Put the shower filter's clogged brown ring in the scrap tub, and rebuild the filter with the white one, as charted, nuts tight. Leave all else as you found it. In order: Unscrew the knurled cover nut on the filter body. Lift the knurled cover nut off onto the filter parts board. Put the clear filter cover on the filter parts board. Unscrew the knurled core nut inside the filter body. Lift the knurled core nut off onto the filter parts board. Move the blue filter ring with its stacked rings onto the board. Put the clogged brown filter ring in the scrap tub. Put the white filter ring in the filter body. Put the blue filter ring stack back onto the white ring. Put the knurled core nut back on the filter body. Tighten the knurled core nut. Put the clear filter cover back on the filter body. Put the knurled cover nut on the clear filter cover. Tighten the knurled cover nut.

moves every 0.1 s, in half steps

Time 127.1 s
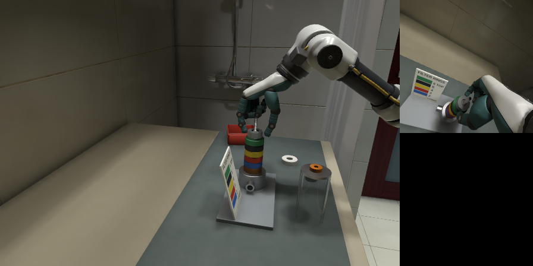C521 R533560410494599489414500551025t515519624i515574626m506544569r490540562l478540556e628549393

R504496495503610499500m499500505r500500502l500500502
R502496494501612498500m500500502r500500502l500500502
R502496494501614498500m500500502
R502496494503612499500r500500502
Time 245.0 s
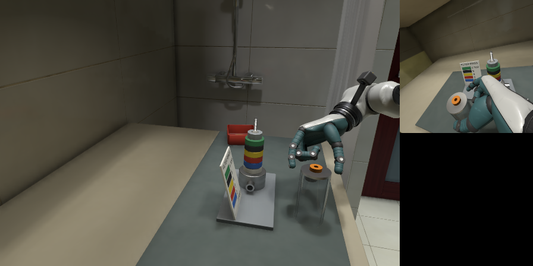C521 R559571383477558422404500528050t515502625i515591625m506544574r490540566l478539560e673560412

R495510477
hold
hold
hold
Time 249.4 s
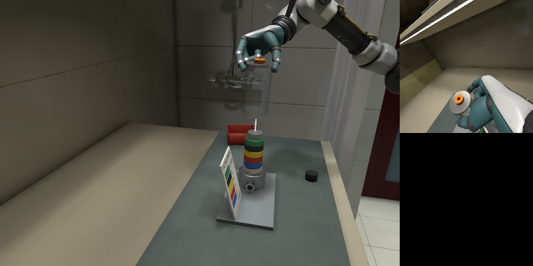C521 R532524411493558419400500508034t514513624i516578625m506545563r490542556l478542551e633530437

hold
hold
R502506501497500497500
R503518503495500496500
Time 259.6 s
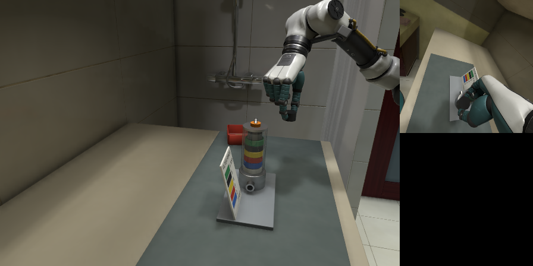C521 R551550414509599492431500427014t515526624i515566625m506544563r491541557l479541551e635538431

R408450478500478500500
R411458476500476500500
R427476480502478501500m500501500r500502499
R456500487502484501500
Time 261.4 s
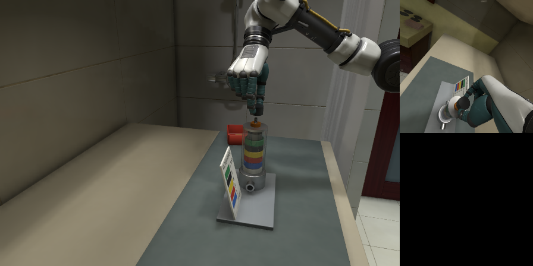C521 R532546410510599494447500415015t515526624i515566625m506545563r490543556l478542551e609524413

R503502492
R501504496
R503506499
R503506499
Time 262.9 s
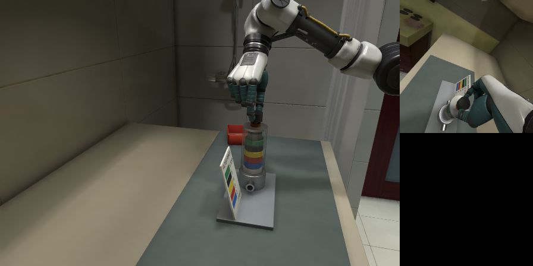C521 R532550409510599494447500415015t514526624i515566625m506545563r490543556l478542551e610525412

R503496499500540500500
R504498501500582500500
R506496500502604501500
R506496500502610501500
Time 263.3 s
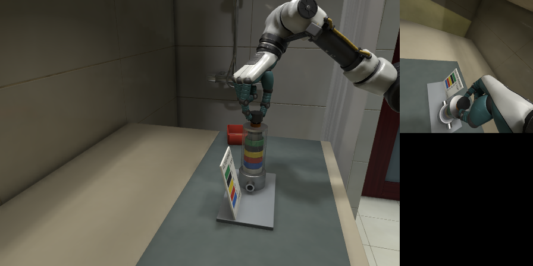C521 R532550409506599490409501458015t513526624i515566625m506545563r490543556l478542551e619536412

R505498497500612500500
R505498497500610500500t502511498i502488497
R505496497502608501500
R505496497502608501500
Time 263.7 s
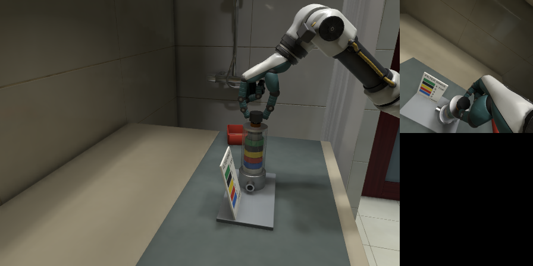C521 R533550410496599488407500536015t513526624i515566625m506545563r490543556l478542551e623545397

R506498496501610498500
R504496495501612498500
R504496495503612499500
R502496494503614499500
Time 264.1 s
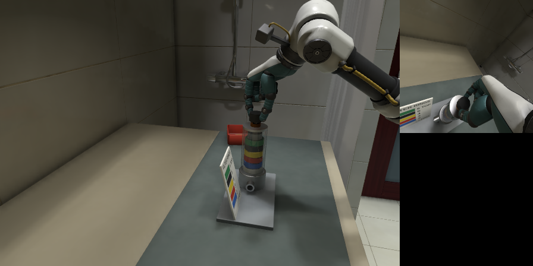C521 R533550409489599495462501593015t513526624i515566625m506545563r490543556l478542551e618542380

R502496494503614499500t503512497
R500496494501610498500
R502496494501590498500
R501496496503548499500
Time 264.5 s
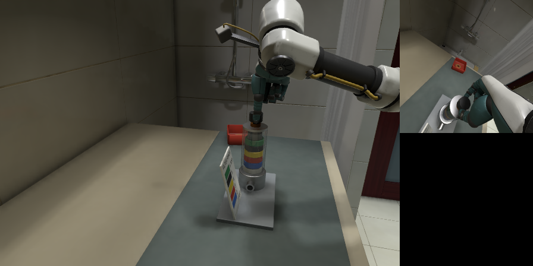C521 R533550409489599504530500595015t513526624i515566625m506545563r490543556l478542551e607529375

hold
R503494499500502500500
hold
R501496498498500499500t502506499i501494499
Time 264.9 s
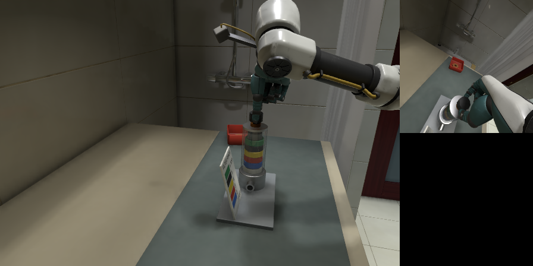C521 R533550409489599504533500595015t513526624i515566625m506545563r490543556l478542551e606527375

Rt500501500i500499500
R501496498500480500500t500498500i500502500
R501496498500440500500t500496500i500504500
R503498499500408500500t500496500i500504500
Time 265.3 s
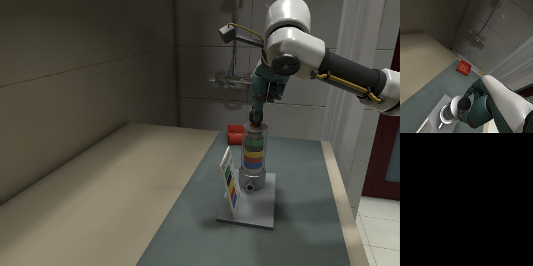C521 R532550409488599500505500600019t513523624i515569625m506545563r490543556l478542551e609531375

R504496499500392500500t500497500i500504500m500499502r500499501l500499501
R504496501500388500500t501499500m500499505r500499502
R502496501500386500500m500500506r500498506l500499504
R500496500500386500500i500501500m500500506r500499504l501497505
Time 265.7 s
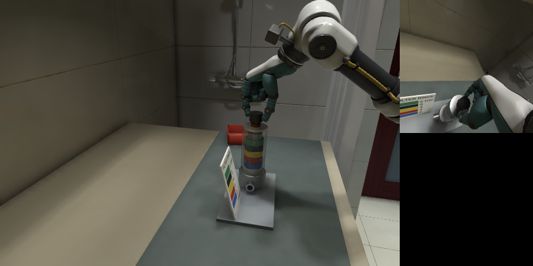C521 R533550409492599491431501572022t514521624i515572625m506545568r490541559l478541553e620543382

R500496500500388500500t501499500m500500506r500498507l501498506
R501496498500390500500m500500502r500499505l500500503
R501496498499392502500m500500502r500499505l500501503
R501496498497390501500m500500502r500500502l500500502
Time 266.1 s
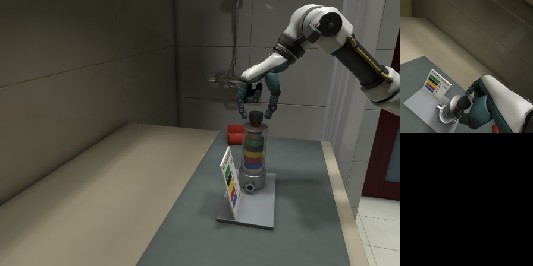C521 R533550409500599489400500500023t515521624i515573625m506544572r490540565l478540558e623544401

R501496498498388499500m500499503
R501496498498388499500m500500502
R499494497498390499500m500500501
R499494496498398499500
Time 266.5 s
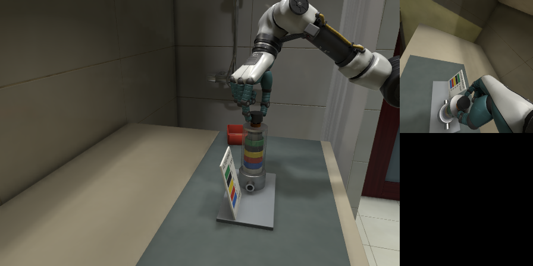C521 R532550410509599492430500428023t515520624i515573626m506544574r490540566l478539559e616532413

R501494496498430499500
hold
R505494497500494500500
hold
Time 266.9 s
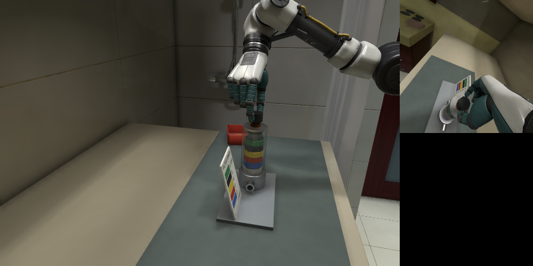C521 R532550409510599494448500414023t515520624i515573625m506544574r490540566l478539559e610525412

R504496499t500503500i500496500
Rt500504500i500495500
Ri500494500
Rt500504500i500494500
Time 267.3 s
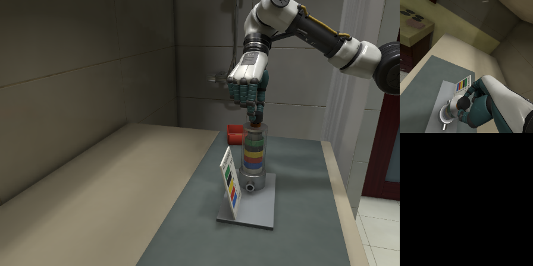C521 R533550409510599494448500415017t515524624i515569626m506544574r490540566l478539559e610525412

Ri500497500
R503496499502502501500t500503500i500500499
R503498499502504501500t500502500i500495499
R503498499500534500500t501505499i501490498m500500498r500500498l500500499
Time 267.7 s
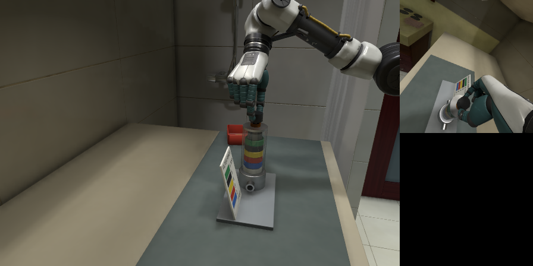C521 R532550409510599494445500417015t515525624i515568625m506544574r490540566l478539559e610525412

R504496499500572500500t501509498i502486497m500500497r500500497l501500497
R506496500500596500500t501511497m500500497
R507498498500608500500i502487497m500500497r500500497
R505498497500610500500m500500497r500500497l501501498
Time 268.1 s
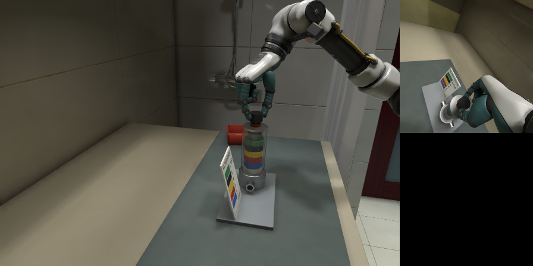C521 R533550409504599488404500472013t514527624i516567626m507544570r490540562l479539556e621539411

R506496496502610501500m500500497l501501498
R506496496502610501500m500500497r500500497l500500498
R506498496502610501500t503510498m500500497r500500497l500500498
R506498496501610498500
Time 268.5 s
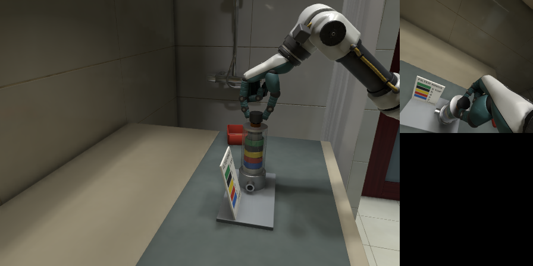C521 R533550409493599489413500550013t514527624i516566626m507544567r491540559l479540553e624546393

R506496496501612496500m500500497r499501498l500501498
R504498493501614496500
R503498492503614499500
R503496492503614499500m500501498r500501499l500501499
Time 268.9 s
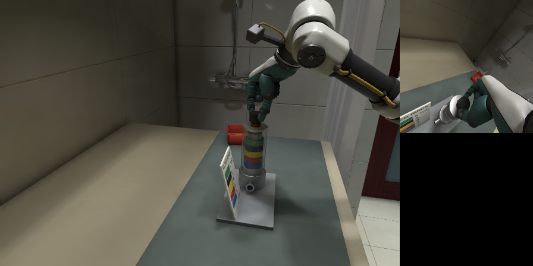C521 R533550409488599497478500598014t515526624i516566626m507544564r490541557l479541552e617540377

R503496492501612498500
R502496494501596498500
R502496494501556498500r500501499
hold
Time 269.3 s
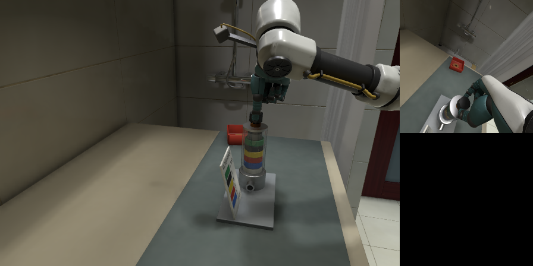C521 R533550409489599504532500595014t515526624i516566626m507545563r490542556l478541551e606527375

R503496497500502500500
hold
hold
R501496496t501507499i500492498r500501500
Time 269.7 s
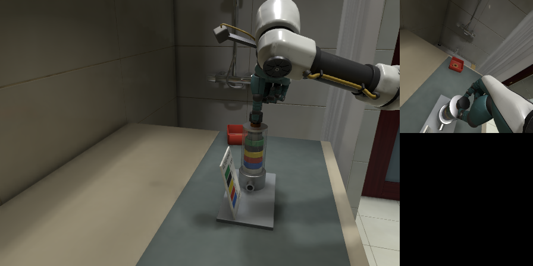C521 R533550409489599504533500595014t515526624i516566626m507545563r490542556l478541551e606527375

R501496496498492499500t500502500i500498500r500501500
R501496496498456499500t500498500i500501500r500499500
R503498499499416502500t500496500i501503500r500499500
R504498499499392502500t500493500i501506500m500500501r500499501l500500501
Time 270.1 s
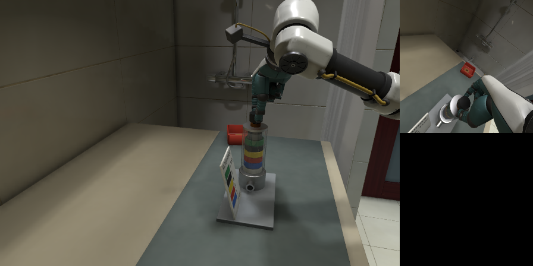C521 R533550409488599498492501600019t515524624i515569626m507545563r490542556l478541551e611534375

R502498501500388500500t500496500i500506499m500499505r500498503
R499496502502386501500i500505499m500499506r500499506l500498505
R499496502502388501500i499501499m500500506r500499504l500499503
R500496500500388500500m500500506r500500503
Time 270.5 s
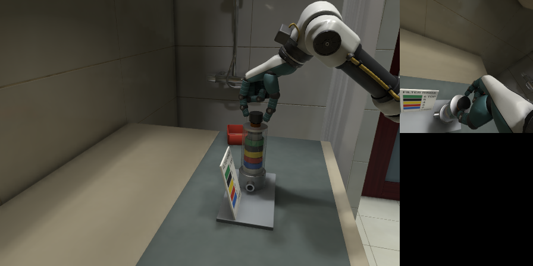C521 R533550409493599491421500562024t515520624i515574625m507544569r490540561l478540555e621545384

R500496500500390500500m500499505r500500502l501499503
R502496501500390500500i500499500
R503496499498390499500m499500502r500500502l501499503
R501496498498390499500r500500502l500500502
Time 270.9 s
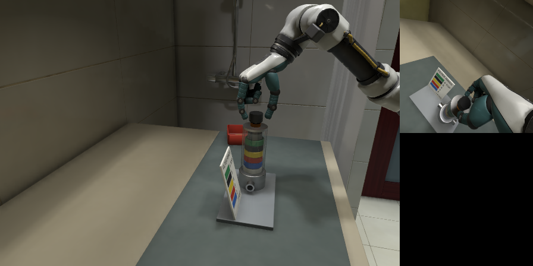C521 R533550409502599489401501486023t515520624i515573625m506543574r490540564l479539558e623543404

R501496498498388499500r500500502
R499496497498390499500r500500502
R501496498498394499500l500500501
R501494498497418501500
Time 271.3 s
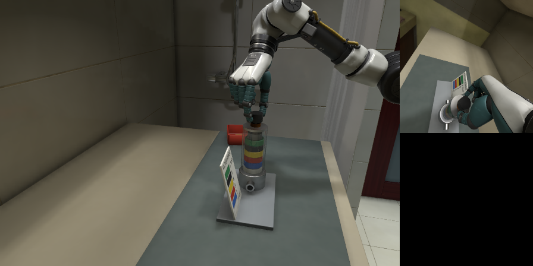C521 R533550409510599493439501421023t515520624i515574625m506544574r490540566l479539559e614530413

R503492497497458501500
hold
hold
hold
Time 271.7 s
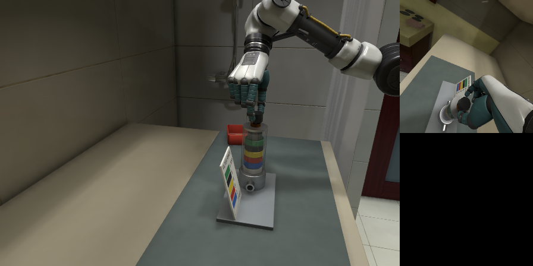C521 R533550409510599493448500415023t515520624i515574625m506544574r490540566l478539560e610525412

hold
R501498498
R501498498
R503498499
hold
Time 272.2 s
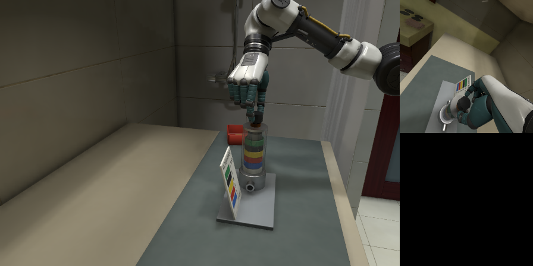C521 R533550409510599493448500415023t515520624i515574625m506544574r490540566l478539560e610525412

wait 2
Rt500504500i500496500
hold
Rt500504500
Rt500504500i500496500
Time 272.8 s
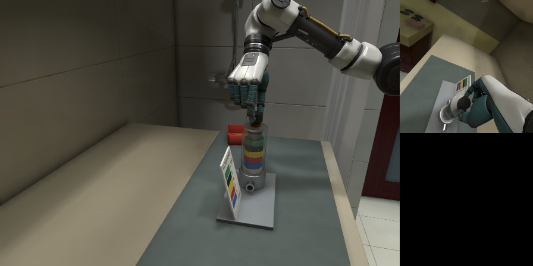C521 R533550409510599493448500415018t515524624i515570625m506544574r490540566l478539560e610525412

Ri500496500
R503496499502508501500t500504500i500496500
R503496499502540501500t500501500i500498500
R503498499500576500500t501506499i501494499m500500499r500500499l500500499
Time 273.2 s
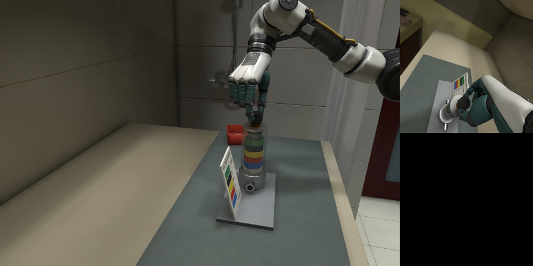C521 R532550409509599493432501427016t515525625i515569626m506544574r490540566l478539560e613528413

R504498499500598500500t501510497i501490497m500500497r500500497l501500497
R505498497500610500500t502511497
R506496496500612500500t502511497i501489497m500500497r500500497
R504496495500612500500m500500497r500500497l501501497
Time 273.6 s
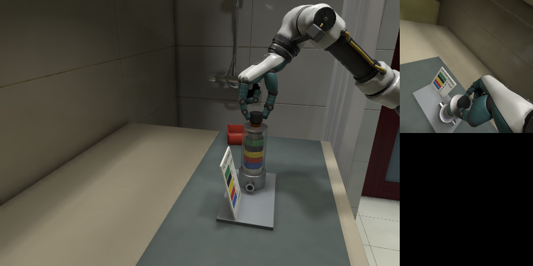C521 R533550410501599488400500497013t515528624i516567625m506544570r490540563l479539557e623542407

R504496495500610500500m500500497
R504496495502608501500m500500497r500500497
R503496497503610499500m500500497r500500497l500500498
R503496497501612498500
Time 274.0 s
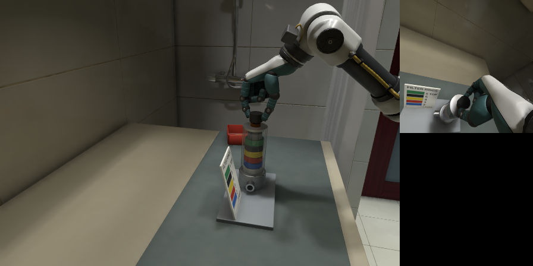C521 R533550409492599491428500569013t515528624i516567625m506544567r491540559l479540554e622546387

R502496494501614498500m501500497r499501497l500500498
R502496494501614498500
R502496494501614498500
R499496496501612498500m500501498r500501499l500501499
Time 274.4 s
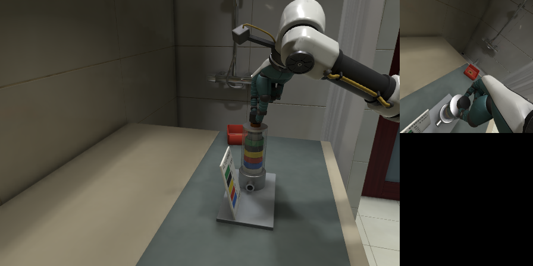C521 R533551409487599499502501600013t514527624i516567625m507544564r490541557l479540552e613536376

R501494496503590499500
R503494497503548499500
Rr500502499l500501499
hold
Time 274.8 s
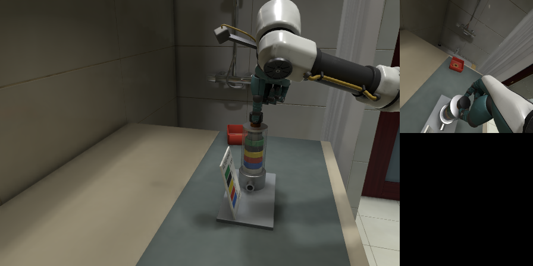C521 R533550409488599504533500594013t514527624i516566625m507545563r490542556l478541551e607528375

R503494499499500497500
hold
hold
Rt502506499i501495499
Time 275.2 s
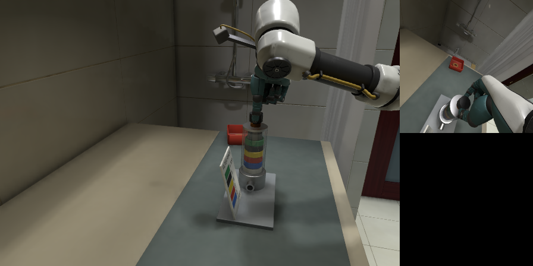C521 R533550409489599504533500594013t514527624i516566625m507545563r490543556l478542551e606527375

R503496499500492500500t500501500i500499500
R502496501500454500500t500498500i500502500
R502496501500416500500t500496500i500504500
R502496501500394500500
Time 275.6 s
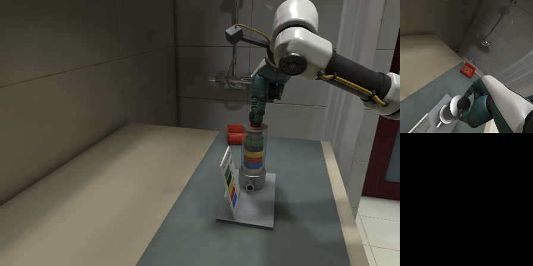C521 R533550409488599499492500600019t515524624i516569625m507545563r490543556l478542551e611534375

R503498499500388500500
R502498501500386500500t500499500m500500501r500499501l500500501
R500496500500384500500t500499500i499501500m500499505r500498504l500498504
R500496500500386500500t500498500i499502500m500498507l500499503
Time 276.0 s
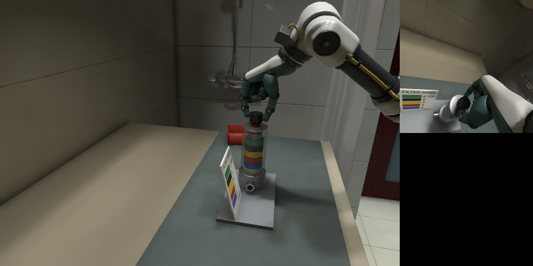C521 R533550409493599491421501561020t514522624i515571625m507544566r490541558l478541553e621545385

R501498498500392500500m500498508r500498507l501498505
R501498496500392500500m500500506r500499505
R499496496498390499500m499501504r500500504l500500503
R499494497498390499500r500500502l500500503
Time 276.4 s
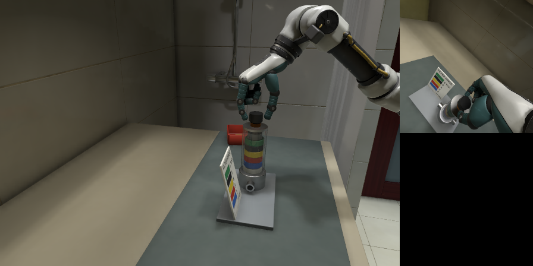C521 R533550409502599489401501486022t514521624i515573625m506543573r490540564l478540557e623543404

R501496498498388499500m500500502r500500502l500500502
R501496498498390499500
R501494498498392499500m500500501l501500501
R501494496498418499500
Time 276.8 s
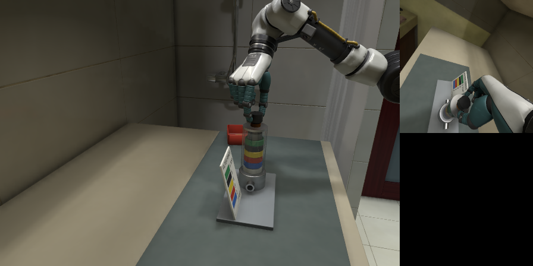C521 R532550409510599494440501420022t514521624i515573625m506543574r490540566l479539559e614530413

R504494495497460501500
hold
hold
hold
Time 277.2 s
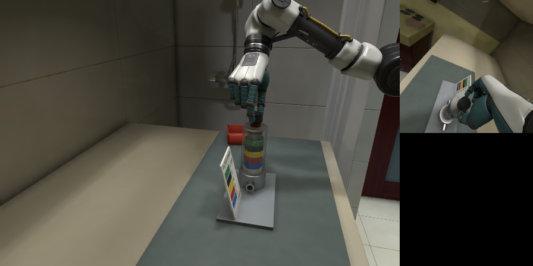C521 R533550409510599494448500415022t514521624i515573625m506543574r490540566l479539559e610526412

hold
Rt500504500i500496500
hold
Rt500504500i500496500
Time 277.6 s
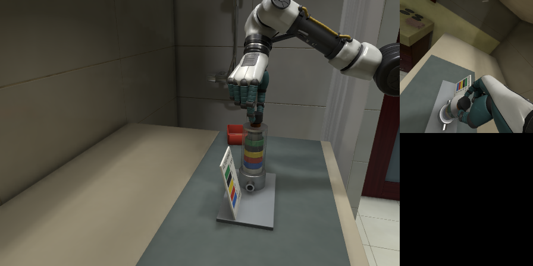C521 R533550409510599494448500415018t515524624i515570625m506543574r490540566l479539559e610525412

R503496499t500504500i500496500
Ri500496500
R503496499500508500500t501504500i500496500
R503496499500542500500t501502499i501497499
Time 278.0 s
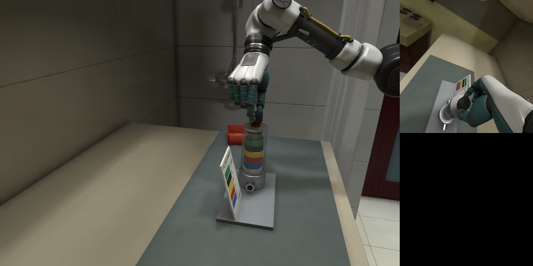C521 R532550409510599493443500418015t515526624i515568626m506543574r490540566l479539559e611526412

R503498499501578498500t501506498i501493498m500500498r500500498l500500498
R504498499500600500500t501511497i502490497m500500497r500500497
R505496497502608501500i501490498m500500497l500500497
R505496497500610500500m500500497r500500497
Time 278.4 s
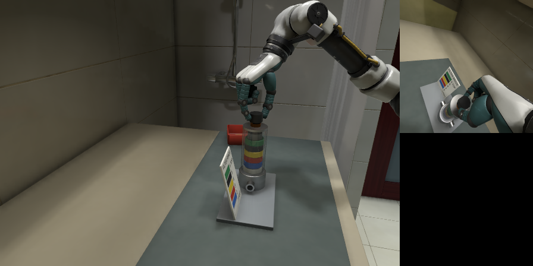C521 R533550409503599489403500477014t515527624i516568625m506543571r490540563l479540557e622539410

R504496495500610500500t500509498m500500497r500500497l501500498
R503496497500610500500t501509498m500500497l501501498
R503496497502608501500m500500497r500500497l500501498
R503498497503608499500
